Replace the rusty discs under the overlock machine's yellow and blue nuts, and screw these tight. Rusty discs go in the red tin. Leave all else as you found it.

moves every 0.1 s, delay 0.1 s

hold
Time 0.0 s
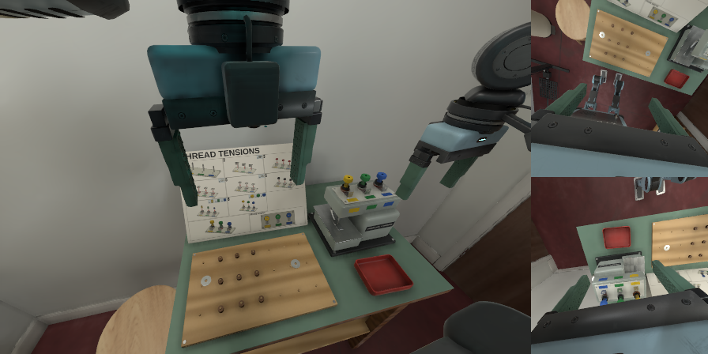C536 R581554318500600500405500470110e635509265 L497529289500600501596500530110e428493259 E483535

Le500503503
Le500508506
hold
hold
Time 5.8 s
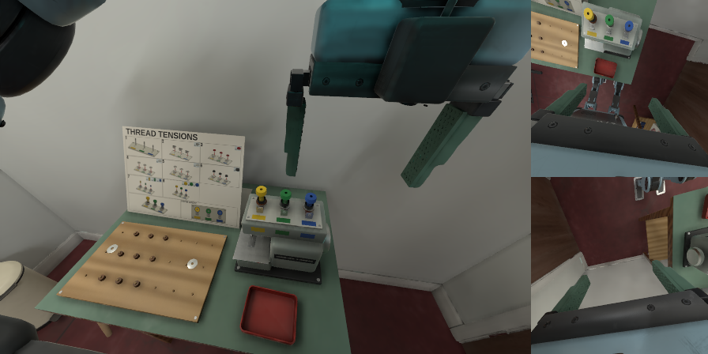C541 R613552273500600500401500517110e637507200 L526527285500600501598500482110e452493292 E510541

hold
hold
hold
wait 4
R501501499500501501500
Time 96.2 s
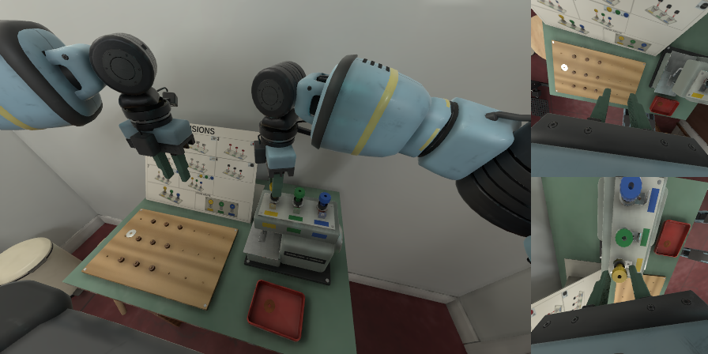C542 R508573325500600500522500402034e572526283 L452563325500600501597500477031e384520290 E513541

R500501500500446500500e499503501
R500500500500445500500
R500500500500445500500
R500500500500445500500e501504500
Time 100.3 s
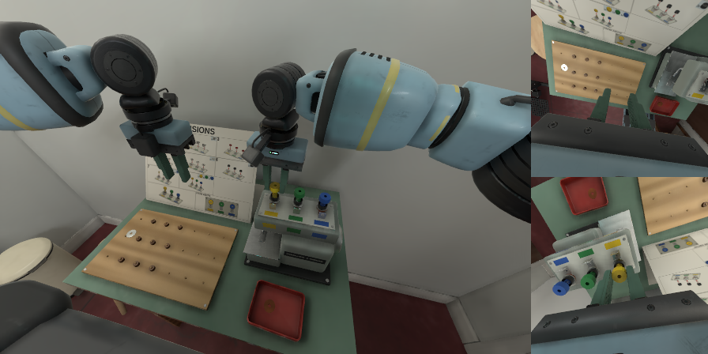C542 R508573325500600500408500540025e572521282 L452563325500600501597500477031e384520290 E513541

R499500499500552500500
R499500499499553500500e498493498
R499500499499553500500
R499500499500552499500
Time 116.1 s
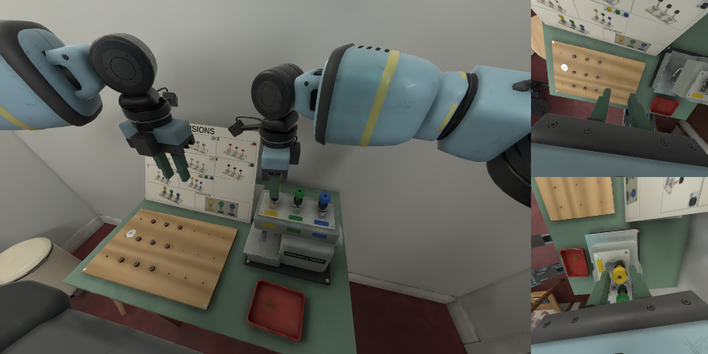C542 R508574325500600500504500600032e571517281 L452563325500600501597500477031e384520290 E513541

R501500500501446500500
R501500500500445500500e502506501
R501500500500445500500
R500500500500446500500
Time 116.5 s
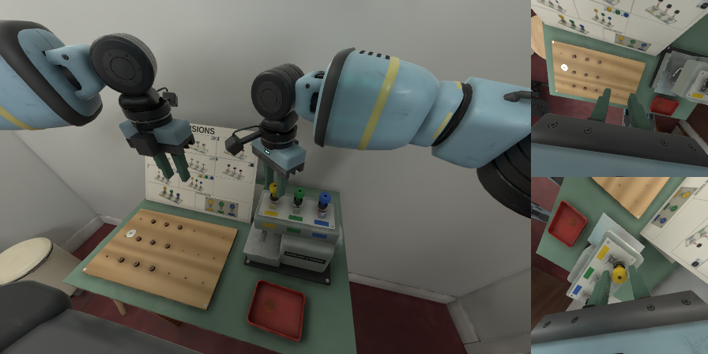C542 R508574325500600500432500573033e571520282 L452563325500600501597500477031e384520290 E513541

R500500500500446500500e500504501
R500500500500445500500
R500500500500445500500
R500501500500446500500e499506502
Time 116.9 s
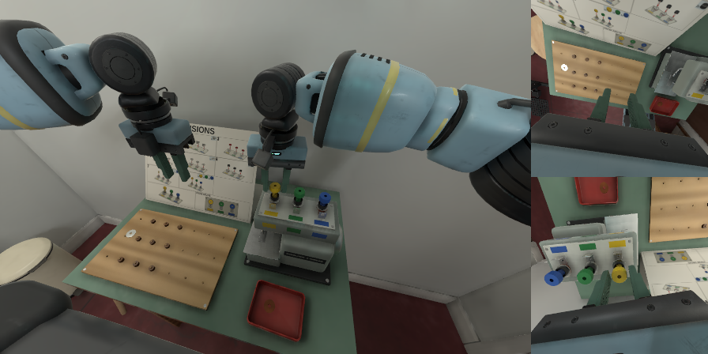C542 R508573325500600500400500498033e572522283 L452563325500600501597500477031e384520290 E513541

R500500500500445500500
R500500500500445500500
R500500500500446500500e499505501
R500500500500446500500
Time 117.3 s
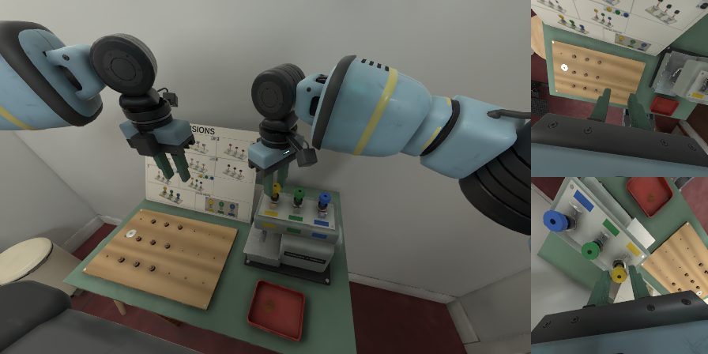C542 R508574325500600500434500425033e572526283 L452563325500600501597500477031e384520290 E513541

R500499500500445501500e500501501
R500500500500445501500
R500500501500446500500
R500501500500445500500e498502501
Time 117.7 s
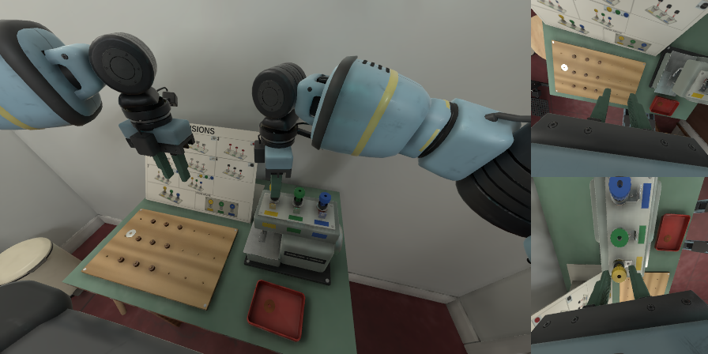C542 R508573325500600500512500401033e572527283 L452563325500600501597500477031e384520290 E513541

R500500500500445500500
R500500500501446500500
R500501500500446501500
R500500500500445501500e502503500
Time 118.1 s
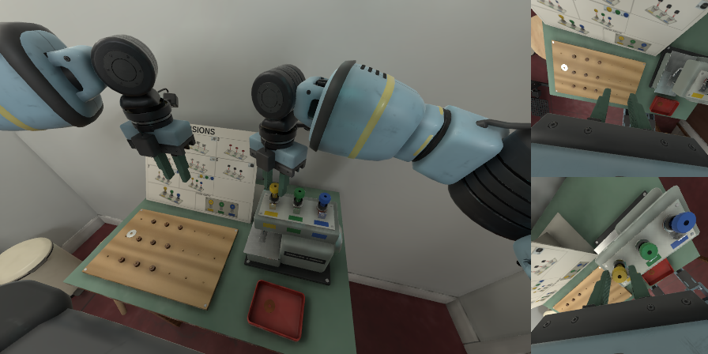C542 R508574325501600500581499442033e571529284 L452564325500600501597500477031e384520290 E513541

R500500500500445500500
R500500500501446500500
R500499500501446500500e500499500
R501500500500449500500
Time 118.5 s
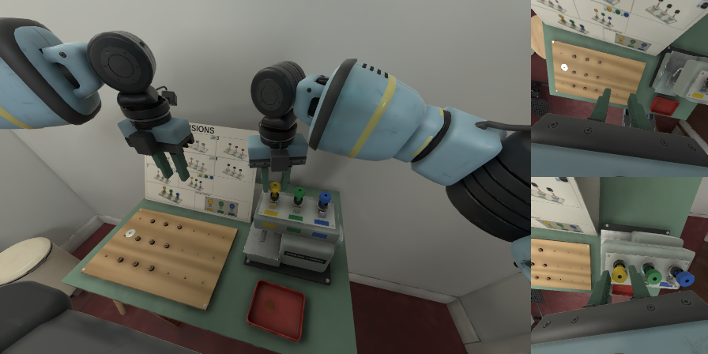C542 R508573325500600500598500521033e571530284 L452562325500600501597500477031e384520290 E513541

R500500500500468500500
R500502500500489500500
hold
R500499500
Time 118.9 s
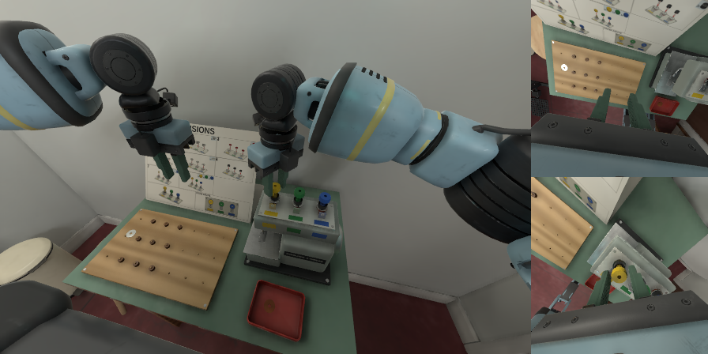C542 R508574325501600500576499565033e571531284 L452563325500600501597500477031e384520290 E513541

hold
hold
hold
R500500500500500500486
hold
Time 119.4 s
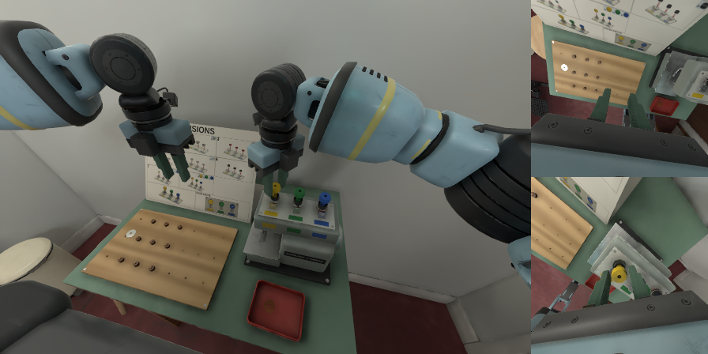C542 R508574325501600500576499565033e571531284 L452563325500600501597500477031e384520290 E513541

hold
hold
R500500500500512500500
R500500500500533500500
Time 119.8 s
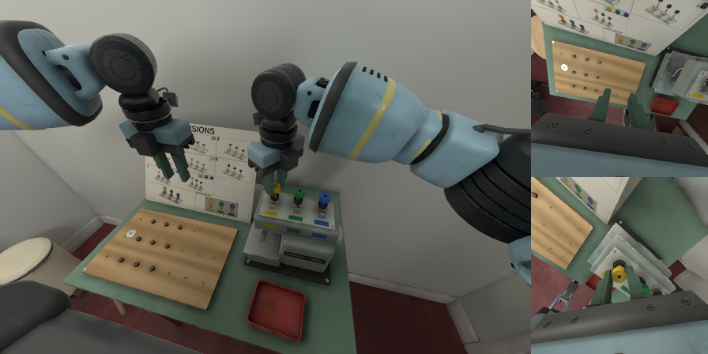C542 R508574325501600500576499565025e572531284 L452563325500600501597500477031e384520290 E513541

R500500500500547500500e501495499
R500500500500552500500
R500500500500553500500
R500500500500553500500
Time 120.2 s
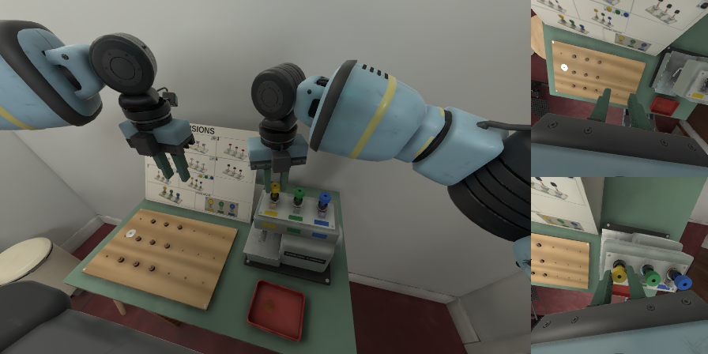C542 R508573325500600500600500507025e572529284 L452563325500600501597500477031e384520290 E513541

R500500500500552500500e501496499
R500500500500552500500
R500500500500553500500
R500500500500553500500e501496499
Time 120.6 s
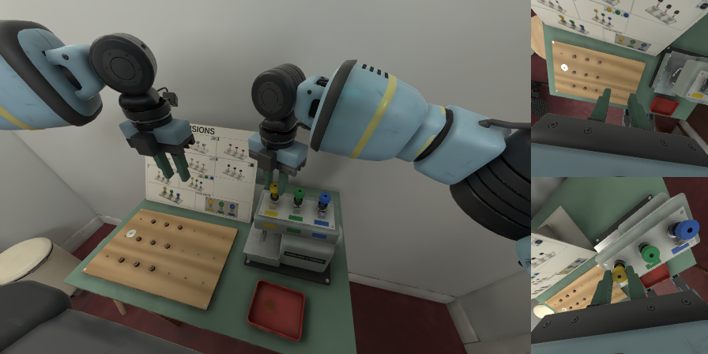C542 R508574325500600500575500434025e572529284 L452563325500600501597500477031e384520290 E513541

R500500500500553500500
R500500500500553500500
R500500500500553500500e500495500
R500500500500552500500
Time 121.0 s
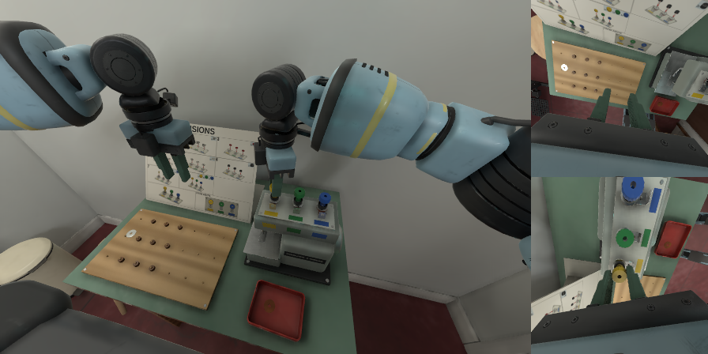C542 R508574325500600500504500400025e572528284 L452563325500600501597500477031e384520290 E513541

R500500500500552500500
R500500500500553500500e499495499
R500500500500545500500
R500500500500500500500
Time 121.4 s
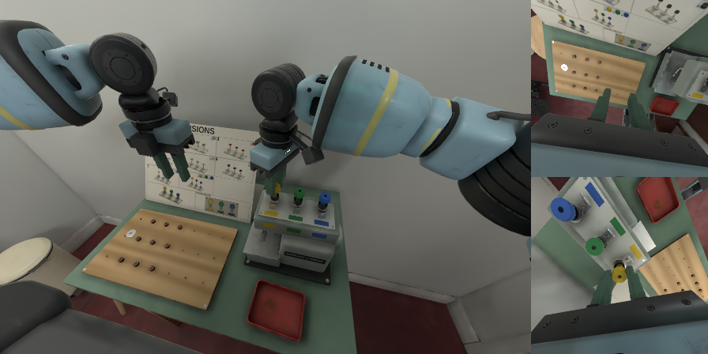C542 R508574325500600500431500427025e572525283 L452563325500600501597500477031e384520290 E513541

hold
hold
hold
hold
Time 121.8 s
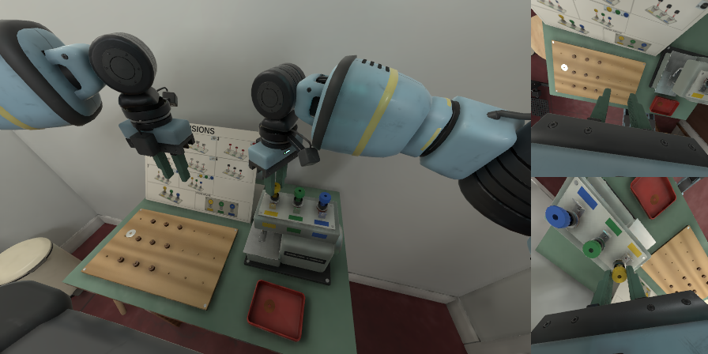C542 R508574325500600500431501428025e572526283 L452563325500600501597500477031e384520290 E513541

R500500500500500500515
hold
hold
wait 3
R500490500500507500500
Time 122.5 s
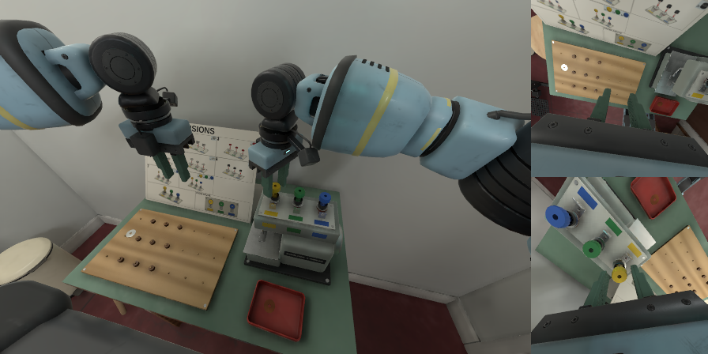C542 R508574325500600500431501428040e572526283 L452563325500600501597500477031e384520290 E513541

R502481499500515500500
R513481497500518500500
R527487494500518500500e525490493
R541495491500518500500e539492489
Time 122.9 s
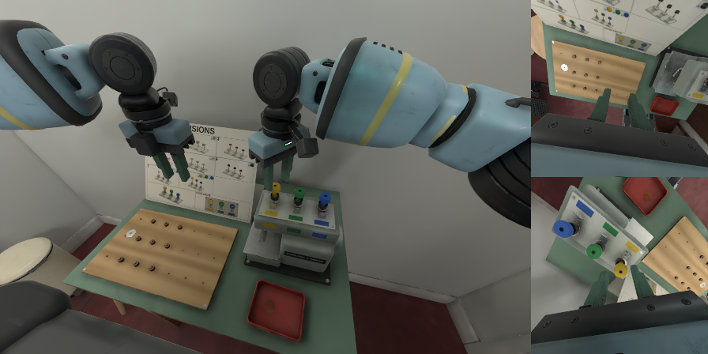C542 R510568324500600501419501441040e574523282 L452563325500600501597500477031e384520290 E513541

R548501489500518500500
R546504490500519500500
R538506492499518500500
R524509495499518500500
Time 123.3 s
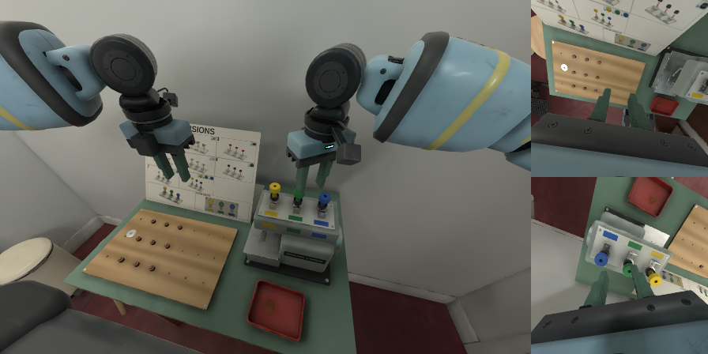C542 R529567320500600501406501466040e592522277 L452563325500600501597500477031e384520290 E513541

R511514497500518500500
R504516499500518500500e505503498
R501515500499517500500
R500509500500510500500
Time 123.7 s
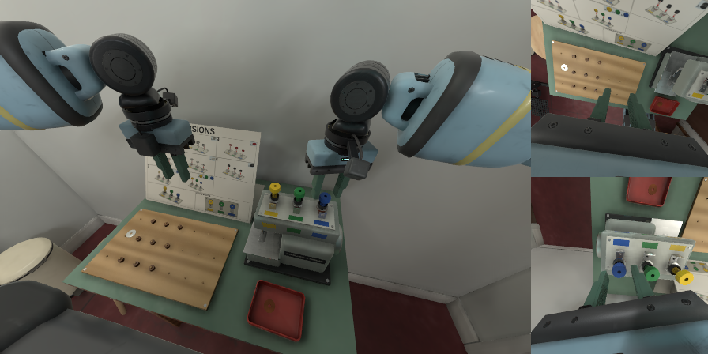C542 R536572318500600501400500494040e599523274 L452563325500600501597500477031e384520290 E513541

hold
R500500500500500500500
hold
hold
R500500500500500500479
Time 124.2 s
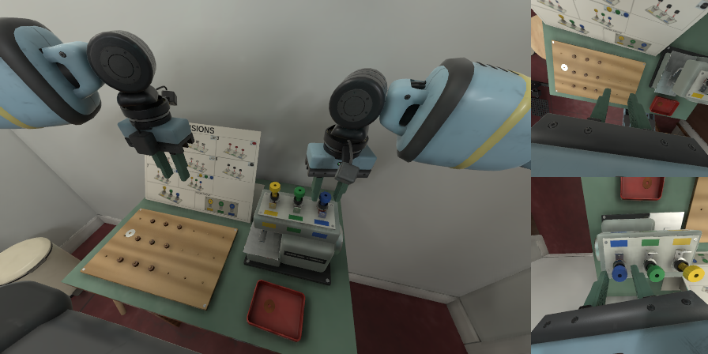C542 R536574318500600500400500503040e599524274 L452562325500600501597500477031e384520290 E513541

hold
hold
hold
R500500500500489500500
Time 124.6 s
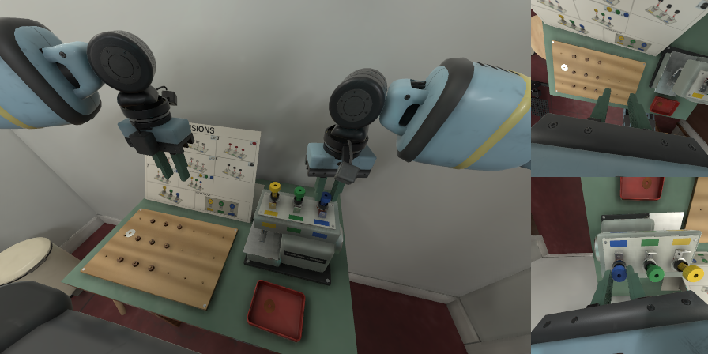C542 R536574318500600500400500503025e599524274 L452562325500600501597500477031e384520290 E513541

R500500500500469500500
R500500499500455500500e500503501
R500500499500450500500
R500500499500450500500
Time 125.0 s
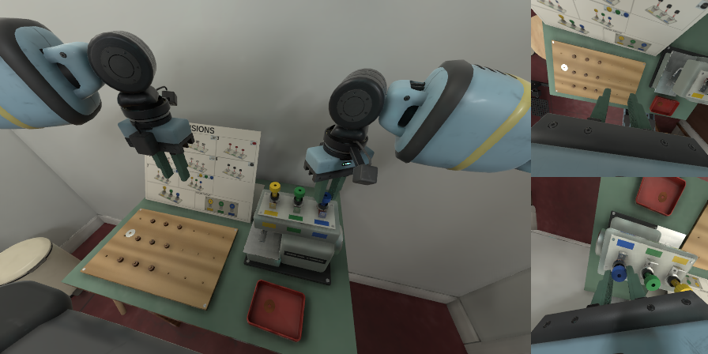C542 R536575318500600500407500463025e599525274 L452563325500600501597500477031e384520290 E513541

R501500499500451500500
R501500499500450500500e500504501
R501500499500450499500
R501500500500451499500
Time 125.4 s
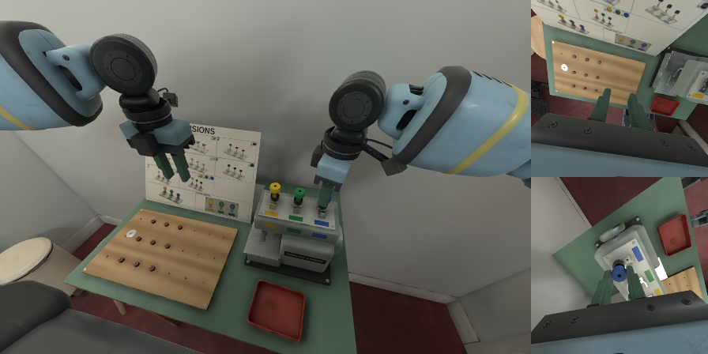C542 R536575318500600500458500409025e599528275 L452563325500600501597500477031e384520290 E513541

R501500500500450500500e501503500
R501500500500450500500
R501500500500451499500
R501500500500451499500e500501500
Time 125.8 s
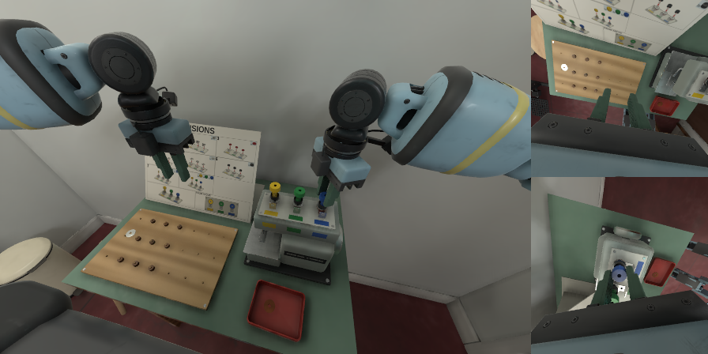C542 R536574318500600500533500405025e599530275 L452563325500600501597500477031e384520290 E513541

R501500501500450500500
R501500501500450500500
R501500501501451500500e499502501
R501500501501451500500
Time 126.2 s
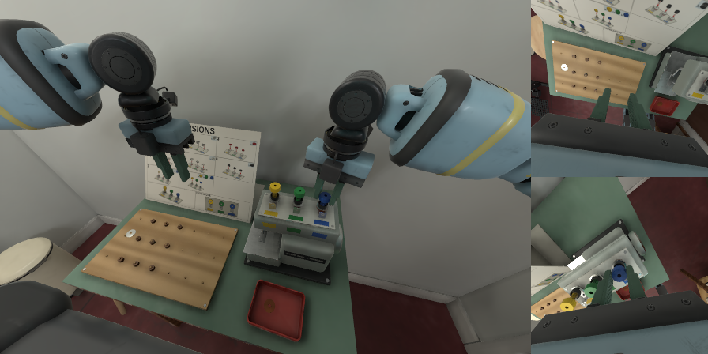C542 R536575318500600500588500453024e599532276 L452563325500600501597500477031e384520290 E513541

R501500501501450500500
R500500501501450500500e499502501
R500500501500450500500
R500500501500462500500
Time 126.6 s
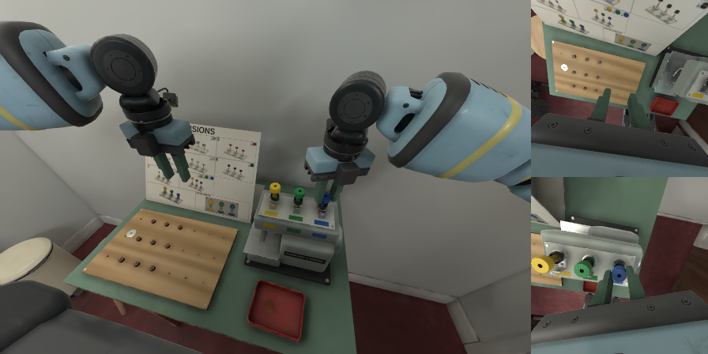C542 R536575318500600500596500527024e599533276 L452563325500600501597500477031e384520290 E513541

R500500501500482500500
hold
hold
hold
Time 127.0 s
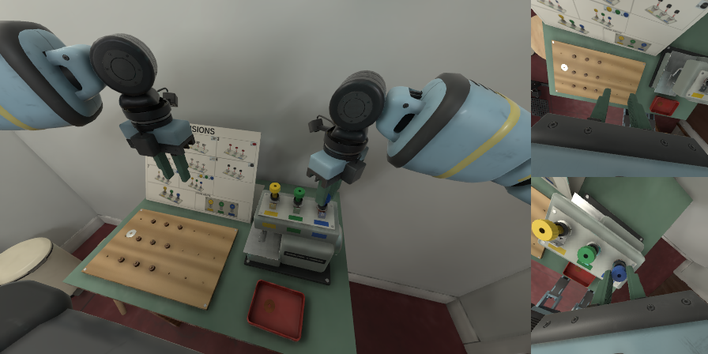C542 R536575318500600500581500559024e599534276 L452563325500600501597500477031e384520290 E513541

hold
R500500501501507500510
R500500501501516500509
R500500500500531500500e499494500
R499500500500545500500
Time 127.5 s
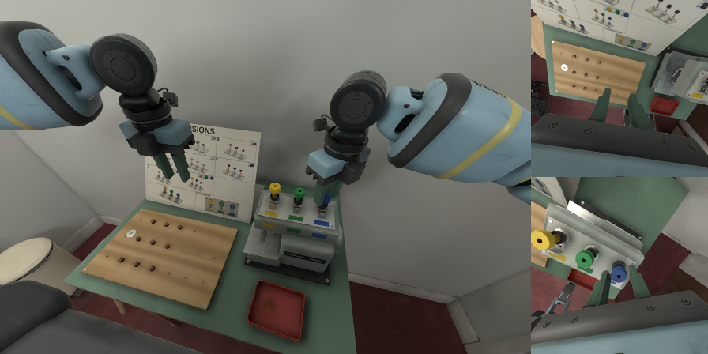C542 R536575318500600500590500543033e599534276 L452563325500600501597500477031e384520290 E513541

R499499500500551500500
R500500500500551500500
R500500500500551500500e502495498
R500500500500552500500
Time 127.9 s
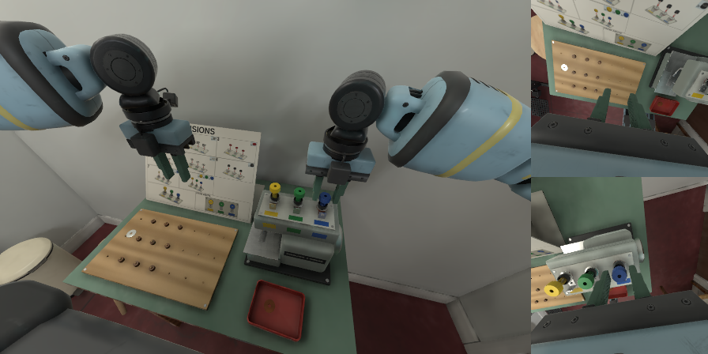C542 R536575318500600500595500469033e599532276 L452563325500600501597500477031e384520290 E513541

R500500500500552500500
R500500500500551500500e501497499
R500500500500551500500
R500500500500551501500e500493499
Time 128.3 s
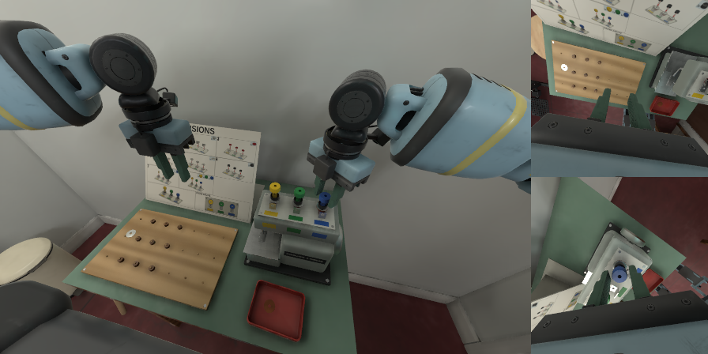C542 R536574318501600500545500411033e599530275 L452563325500600500597500477031e384520290 E513541

R500500500500551501500
R500500500500551500500
R500501500499551500500
R500499500500552500500e500494500
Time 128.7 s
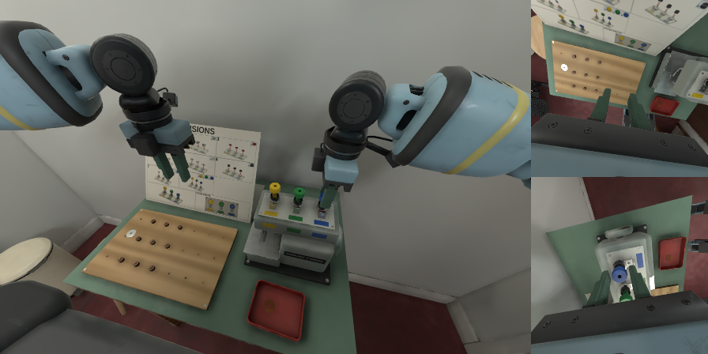C542 R536575318500600500469501405033e599528275 L452563325500600501597500477031e384520290 E513541

R500500500500552500500
R500500500500552500500
R500500500500551500500e500493498
R500500500500551501500
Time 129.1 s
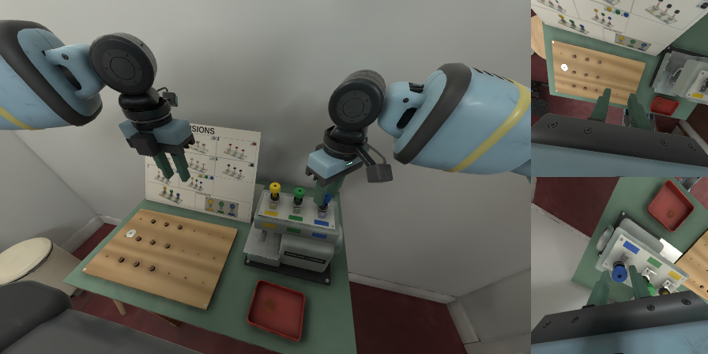C542 R536575318501600500411501455033e599527275 L452563325500600501597500477031e384520290 E513541

R500500500500551501500
R500500500500551500500e499494499
R500500500500552500500
R499499500500548500500
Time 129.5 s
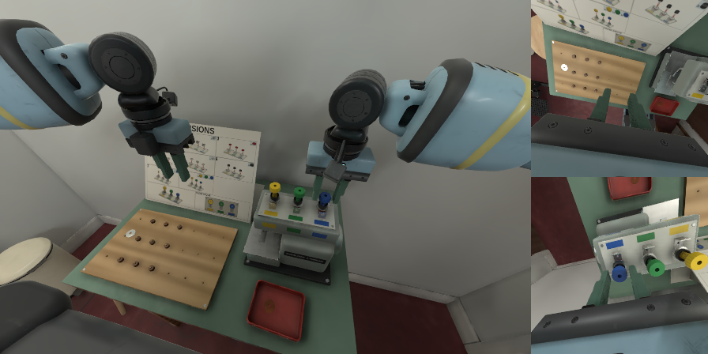C542 R536574318500600500405500531033e599523274 L452563325500600501597500477031e384520290 E513541

R500499500500530500500
R500500500e500496499
hold
hold
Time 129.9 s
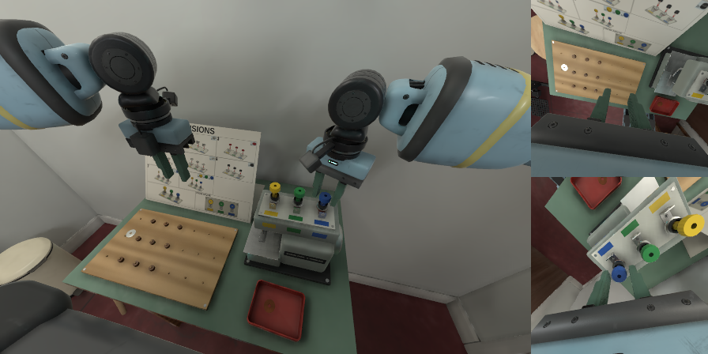C542 R536575318500600500422500563033e598522274 L452563325500600501597500477031e384520290 E513541

hold
hold
R500500500500500500485
hold
hold
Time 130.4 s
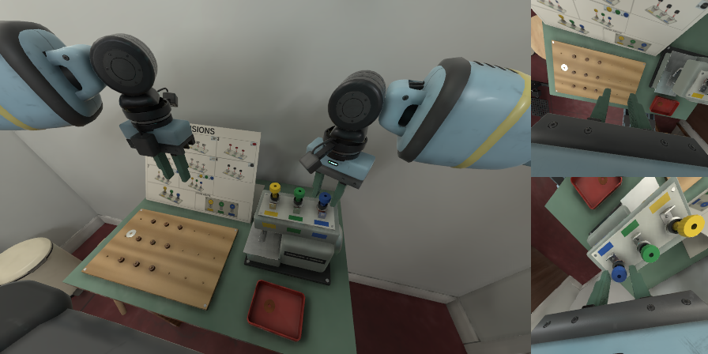C542 R536575318500600500422500563031e598522274 L452563325500600501597500477031e384520290 E513541

hold
R500500500500496500500
R500500500500478500500
R500500500500458500500
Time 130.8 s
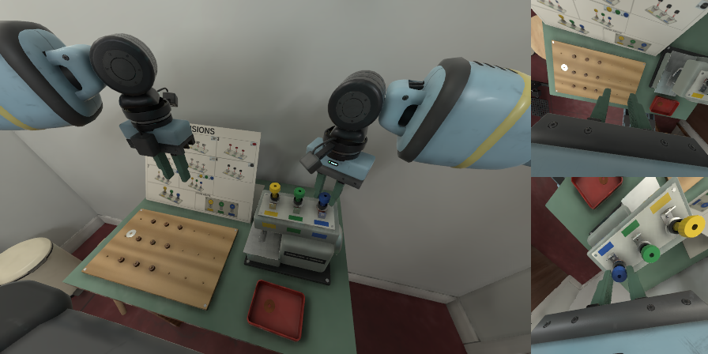C542 R536575318501600500421500561025e598522274 L452563325500600501597500477031e384520290 E513541

R500500500500449500500e502505500
R500500500500447500500
R500500500500447500500
R500500500500447500500e500505501
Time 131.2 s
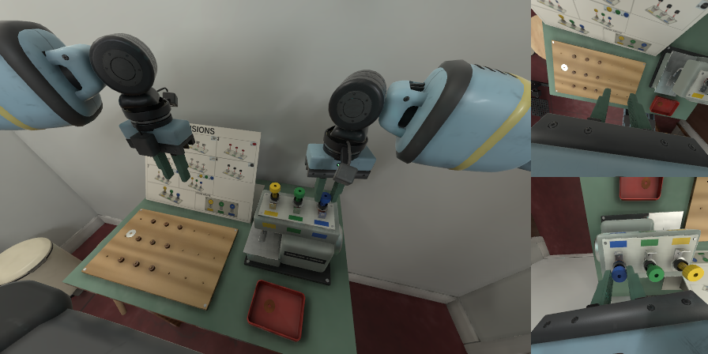C542 R536575318500600500400500494025e599525274 L452563325500600501597500477031e384520290 E513541

R500500500500448500500
R500500500500448500500
R500500500500447500500e501503500
R500500500500447500500
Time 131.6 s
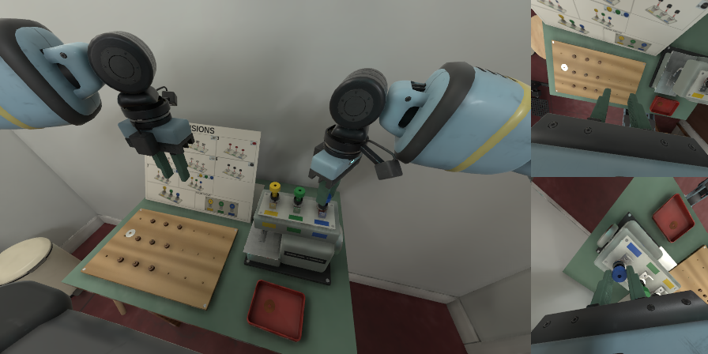C542 R536574318500600500435500424025e599527275 L452563325500600501597500477031e384520290 E513541

R500500500500447500500
R500500500500447500500e498504502
R500500500500447500500
R500500500500447500500
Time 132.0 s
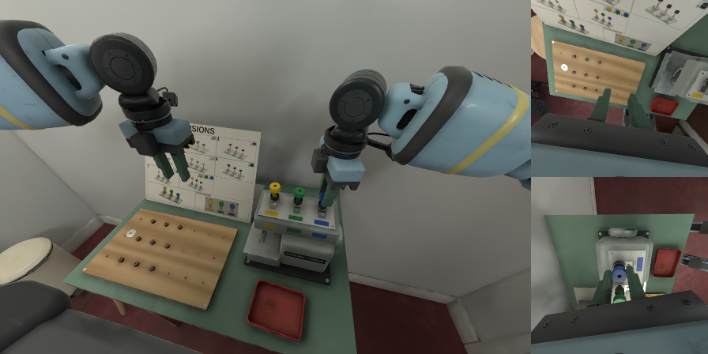C542 R536575318500600500510500400025e599529275 L452563325500600501597500477031e384520290 E513541

R500499500500447500500e499502501
R500499500501447500500
R500499500501447500500
R500499500500447500500e499503501
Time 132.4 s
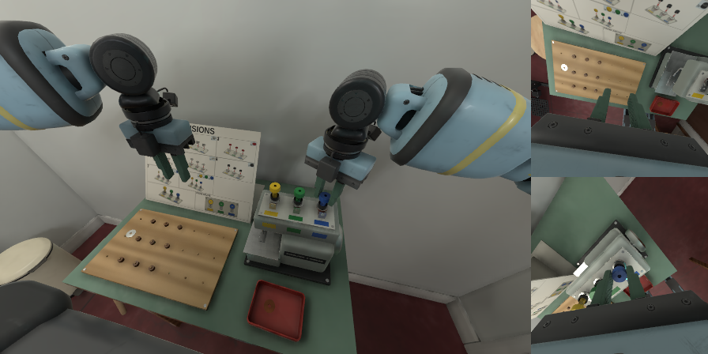C542 R536574318500600500579500438025e599531275 L452563325500600501597500477031e384520290 E513541

R500499500500448500500
R500499500500447500500
R500499500501447500500e499501501
R500499500501451500500
